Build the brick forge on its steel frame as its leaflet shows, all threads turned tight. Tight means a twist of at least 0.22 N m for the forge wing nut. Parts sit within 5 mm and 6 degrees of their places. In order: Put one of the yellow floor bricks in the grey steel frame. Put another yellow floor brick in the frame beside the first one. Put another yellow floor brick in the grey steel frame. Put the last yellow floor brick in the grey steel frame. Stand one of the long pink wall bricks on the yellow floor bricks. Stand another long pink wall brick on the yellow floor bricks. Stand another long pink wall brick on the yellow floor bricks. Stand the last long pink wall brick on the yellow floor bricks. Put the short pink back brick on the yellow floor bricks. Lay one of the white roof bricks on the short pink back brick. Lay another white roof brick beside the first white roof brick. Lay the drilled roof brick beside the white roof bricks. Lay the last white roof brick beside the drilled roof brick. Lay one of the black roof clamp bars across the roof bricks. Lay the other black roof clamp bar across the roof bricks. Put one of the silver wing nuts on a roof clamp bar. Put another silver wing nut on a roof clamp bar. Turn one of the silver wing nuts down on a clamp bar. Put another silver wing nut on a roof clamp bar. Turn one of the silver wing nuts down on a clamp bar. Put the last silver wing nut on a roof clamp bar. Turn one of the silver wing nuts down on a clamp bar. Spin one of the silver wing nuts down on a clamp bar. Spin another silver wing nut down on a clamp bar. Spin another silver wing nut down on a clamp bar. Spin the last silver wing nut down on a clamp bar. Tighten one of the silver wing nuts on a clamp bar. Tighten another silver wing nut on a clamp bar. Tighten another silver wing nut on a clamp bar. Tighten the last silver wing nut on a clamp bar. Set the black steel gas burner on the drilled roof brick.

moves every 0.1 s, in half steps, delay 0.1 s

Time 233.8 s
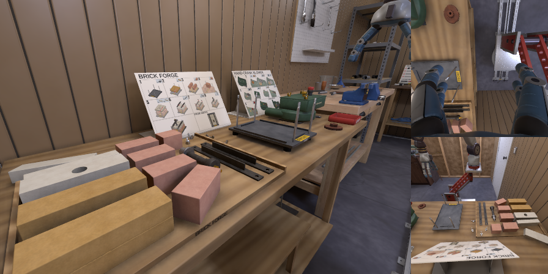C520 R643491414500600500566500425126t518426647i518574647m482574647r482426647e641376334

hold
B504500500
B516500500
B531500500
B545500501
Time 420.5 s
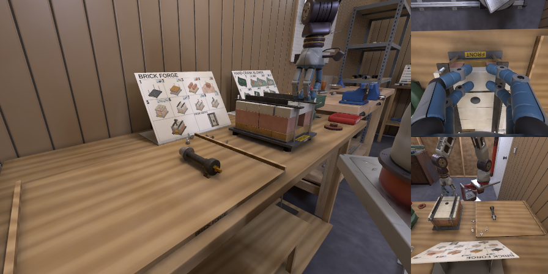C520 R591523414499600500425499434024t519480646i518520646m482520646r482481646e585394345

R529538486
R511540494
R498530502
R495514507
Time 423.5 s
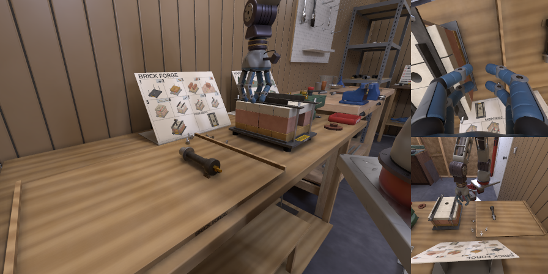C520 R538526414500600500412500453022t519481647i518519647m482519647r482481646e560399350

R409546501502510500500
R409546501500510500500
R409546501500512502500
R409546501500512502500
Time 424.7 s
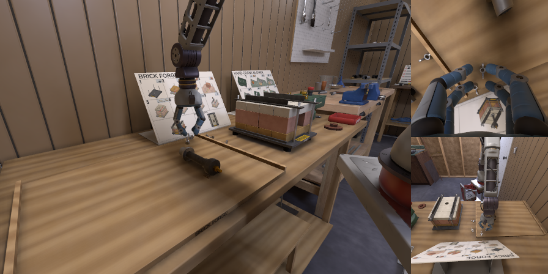C520 R484553415501600500403501475022t519481647i518519647m482519647r482481646e527424362

hold
hold
R500510500500498502500t500503500i500498500m500498500r500501500
R500522502t500506500i500494500m500495500r500504500
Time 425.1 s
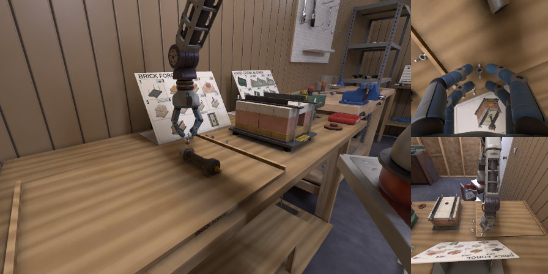C520 R484553415500600500403500474022t519481647i518519647m482519647r482481646e527424362

R500530502500498502500
R500530500t500506500i500494500m500495500r500504500
R500522500t500506500i500494500m500495500r500504500
R500512500t500506500i500494500m500495500r500504500
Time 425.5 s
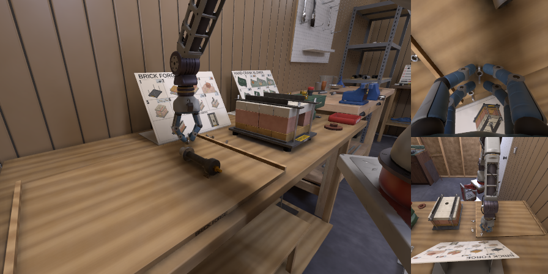C520 R484560415499600500404499473008t519489647i518513647m482513647r482485646e526428364

R500504500t500506500i500494500m500495500r500504501
R500502500t500501500i500499500m500495500r500504501
Rt500500499i500499499m500495500r500505500
Rm500496500r500506499
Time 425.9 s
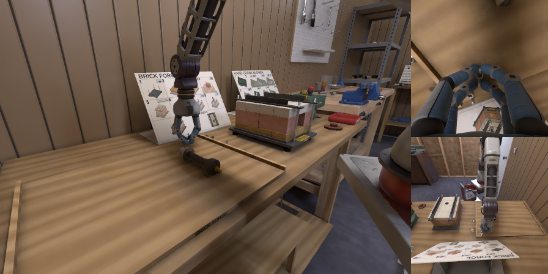C520 R484560415499600500404499473002t519492648i518510648m482508647r482489647e526428364

Rt500508497i500489496m500492496r500509496
Rt500518491i500475487m500477486r500523487
Rt500527485i500464477m500465476r500535477
Rt500528482i500461473m500463473r500537474
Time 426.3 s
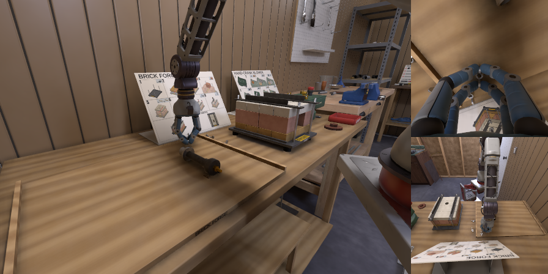C520 R484561415499600500404499473000t519494646i518508647m482506646r482492646e526428364

Rt500527483m500464474r500536475
hold
R502496500
R510474500500502500500
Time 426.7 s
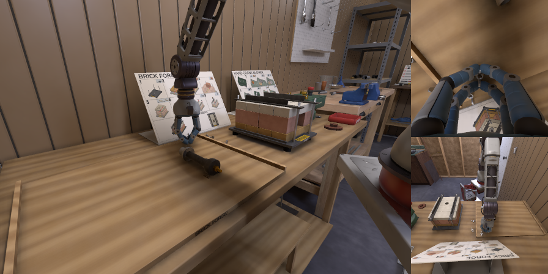C520 R484560415499600500404499473000t519495646i518508647m482506646r482492646e526428364

R524450502500506500500
R554440505500514500500
R580444509500522500500
R593446511500524500500
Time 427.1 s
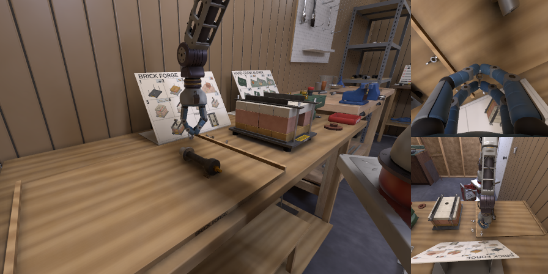C520 R495549416499600500401499483000t519495646i518508647m482506646r482492646e535418361

R598448510498524498500
R598448510498526498500
R598450510500526498500
R598450510500526498500
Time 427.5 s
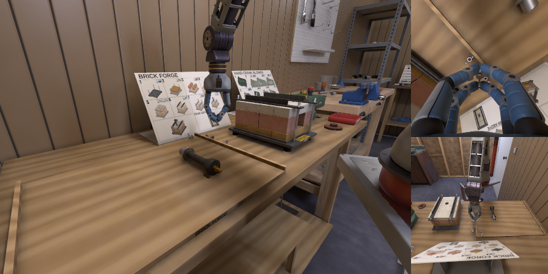C520 R516537418499600500400499502000t519495646i518508647m482506646r482492646e549408358

R598450510498526498500
R596450509498526500500
R596448509500524500500
R598450510500524498500
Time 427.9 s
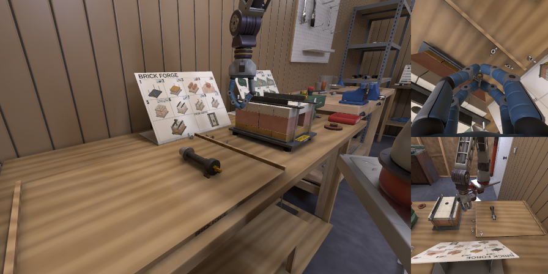C520 R538526421499600500402499521000t519495646i518508647m482506646r482492646e562400353

R598452510500526498500
R599462512500526498500
R604474511498528498500
R606488511498528498500
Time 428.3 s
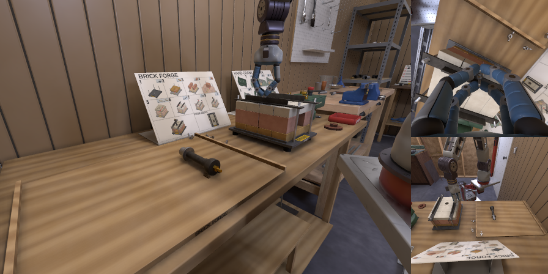C520 R560518423499600500409500540000t519495646i518508647m482506646r482492646e573396349

R608496511500528500500
R608502511500528500500
R610502512500528498500
R608504511500528498500
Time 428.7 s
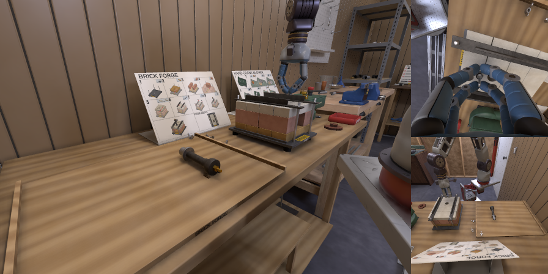C520 R584517425499600500419499559000t519495646i518508647m482506646r482492646e583396350

R604504511500528498500
R584502509500522498500
R560500506500516498500
R530502503
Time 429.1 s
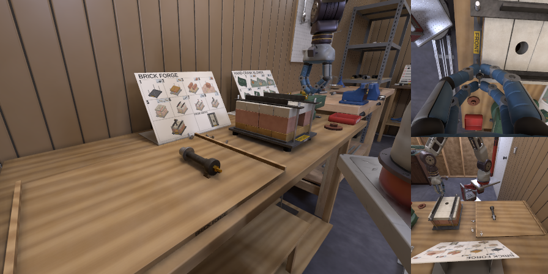C520 R603518427500600500430500572000t519495646i518508647m482506646r482492646e590398351

R510502502
hold
hold
hold
R500504500m500463473
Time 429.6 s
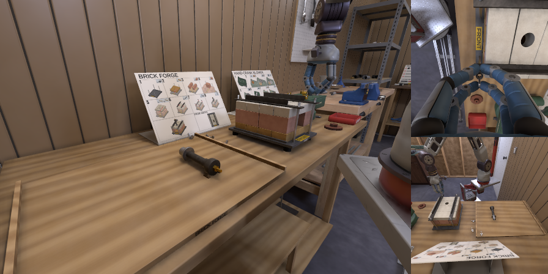C520 R604518427500600500431500572000t519495646i518508647m482506646r482492646e591398352

R500510500502498502500
R500510498502490502500
R500508498500478500500
R500508500500472500500
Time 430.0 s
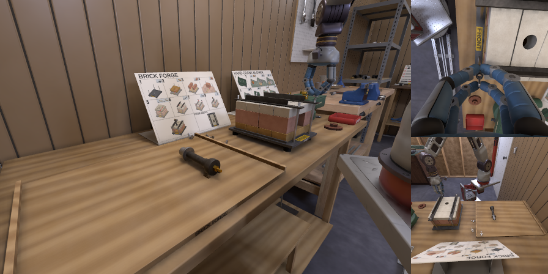C520 R604520427499600501425499566000t519495646i518508647m482506646r482492646e591399352

R500510502500468500500
R500508500500466500500
R500508500500468500500
R500510500500474500500
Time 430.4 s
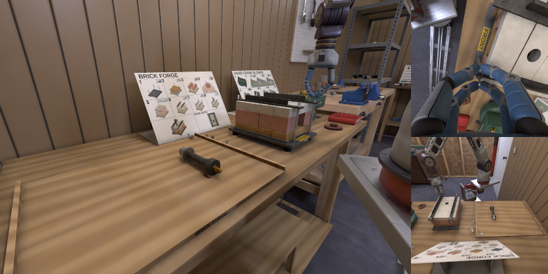C520 R604522427499600501411499546000t519495646i518508647m482506646r482492646e591399354

R500510500500480500500
R500506500
hold
R500502500500500500500
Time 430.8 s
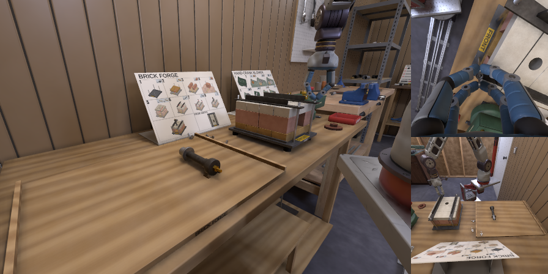C520 R604523427499600500408499538000t519495646i518508646m482506646r482492646e592400354

hold
R498500498502506498500
R498502498502544498500
R498502498500590500500
